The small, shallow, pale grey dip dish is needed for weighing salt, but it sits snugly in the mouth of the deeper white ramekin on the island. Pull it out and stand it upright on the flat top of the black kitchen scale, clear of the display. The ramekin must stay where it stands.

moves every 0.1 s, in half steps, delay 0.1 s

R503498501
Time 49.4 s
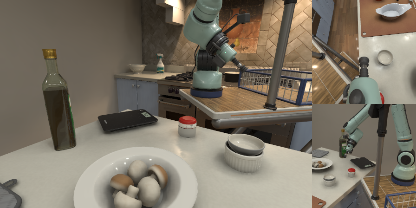C518 R564513374563566458451491413040e557410450

hold
Re492500502
hold
R499502498499500503500e488500503
R497512483502502511500e491504493
R491526468503504521500
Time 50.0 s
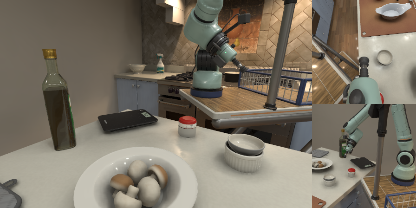C518 R564514373561567458451491414040e556411450

R489538458504506530500
R487546450504508535500
R487552450503508537500
R488554452503508537500
R488554456505508536500
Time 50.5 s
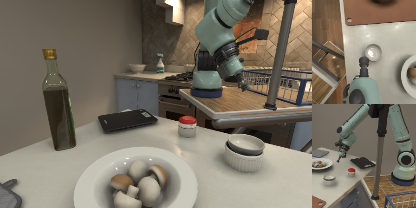C518 R560526360537583458450479416040e557414441

R488556460505508536500
R491558466511508535500
R494558471518506534500
R496550477515504530500
R496540486511504526500
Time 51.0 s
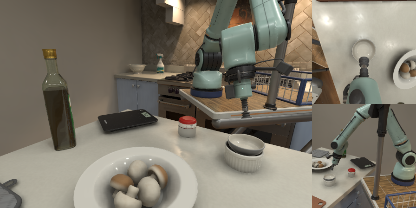C518 R558542350507594467453473416040e573422424

R497524495506504515500
hold
hold
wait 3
R502496503
hold
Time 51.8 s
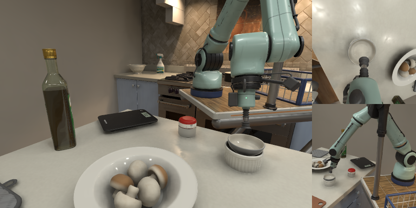C518 R557546349497595470454473416040e584428418

hold
hold
R501512497512500500500
R501528495522500498460e497526467
R501534495527500498500
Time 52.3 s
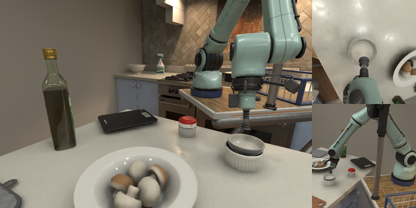C518 R557547349498596474454476415040e585429417

R500534496527500498500
R502534496526500496500
R502532499524500497500
R501528502
R501522502504500500500
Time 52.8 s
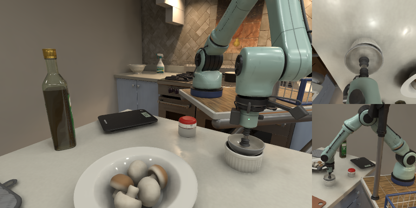C518 R557557347500600498454498411000e584439406

R501516502
R501510502
R501508502
R501508502
hold
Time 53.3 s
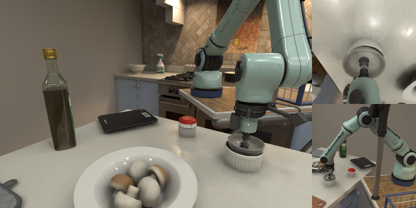C518 R557560347500600500454500411000e584441403

hold
R501500502
R501492502
R501478502
R501466502
R501458502
R501454502
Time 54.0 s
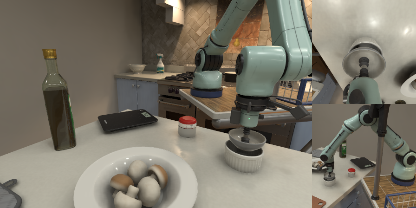C518 R557555347500600500454500411000e584439405

R501458502
R503468501
R502482499
hold
hold
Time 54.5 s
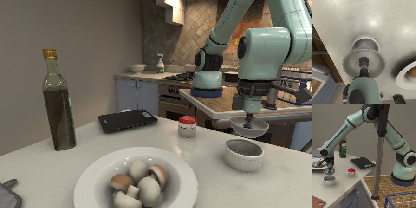C518 R557547347500600500454500411000e584434410

hold
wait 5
R487488510496500500500
R472478523489500502500
R451470538481500504500
R434470550475500505500
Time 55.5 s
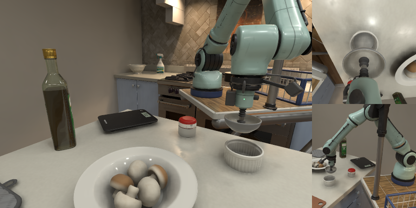C518 R554545349500600496454497411000e582431413

R425472558470500508500
R423478562468500512500
R419482564470500515500
R415486564475502517500
R415490564486502515500
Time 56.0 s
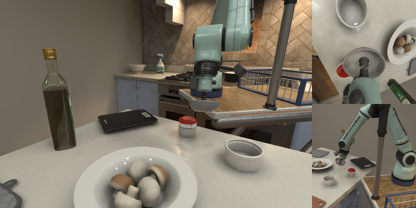C518 R533539365491595470456469416000e572420428

R416494563495502512500
R415496564502502511500
R415498564506502510500
R415502564508502509500
R416504563508504509500
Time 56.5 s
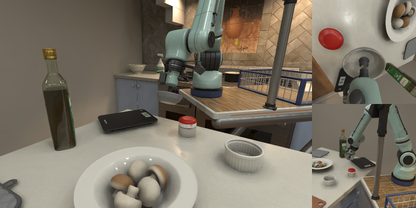C518 R507538384478592466459460418000e560416435

R415508564509504507500
R416512563513502502500
R416518563520502495500
R418522562525502488500
R419530559526500480500
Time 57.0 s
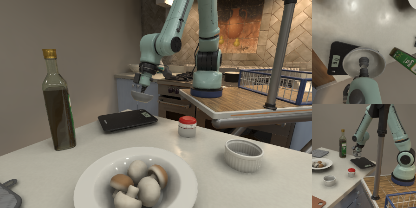C518 R484542402477595479457471414000e546418436

R424540556525500476500
R436554549521500476500e406548490
R449564539517500478500
R470560524511500487500
R487550510505500492500
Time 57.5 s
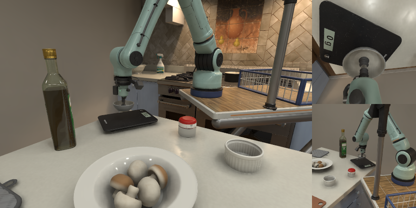C518 R467554414497600497454496411000e522429433

R498536504
R501524502
R504514500
R502508499
R502504499
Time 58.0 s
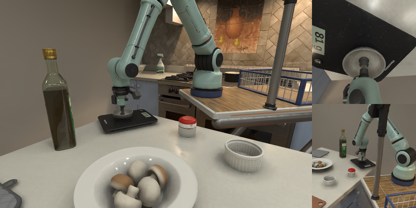C518 R465564416500600500454500411000e515436430

hold
hold
R502504499500500500530
hold
hold
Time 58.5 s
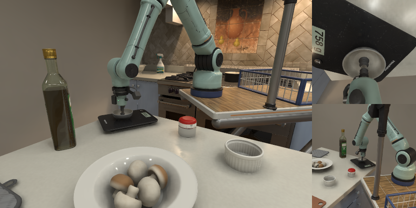C518 R465564416500600500454500411000e515436430

hold
hold
hold
R503490501
R503476501
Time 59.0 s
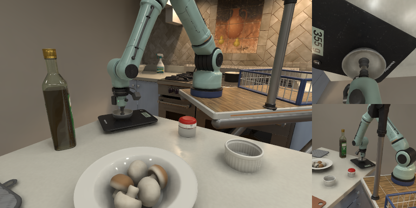C518 R465564415500600500454500411040e515437430

R506454503499500505500
R510432506492500514500
R518420510485500523500
R527414519483500526500
R540418525483500526500
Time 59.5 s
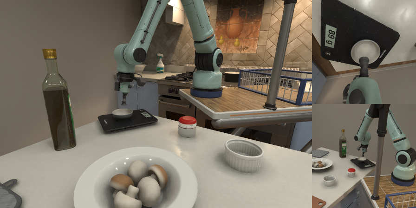C518 R467551417490599494454490412040e525426436

R550426531483500526500
R550440531485500523500
R543458526490500518500
R528476516494500510500
R513488506498500504500
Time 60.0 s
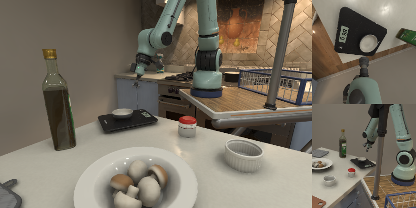C518 R479533424468593479460467415040e547412451

hold
hold
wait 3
R503496501
hold
hold
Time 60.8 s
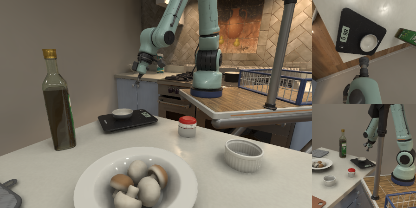C518 R480532425468592479460466415040e549411452

hold
hold
hold
hold
hold
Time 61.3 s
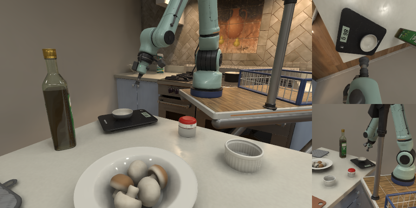C518 R480532425468592479460466415040e550411452

hold
hold
hold
hold
hold
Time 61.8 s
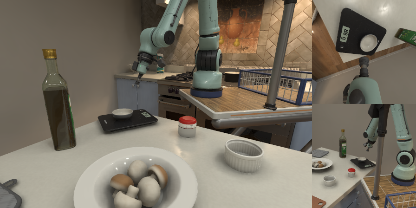C518 R480532425468592479460466415040e550411452

done
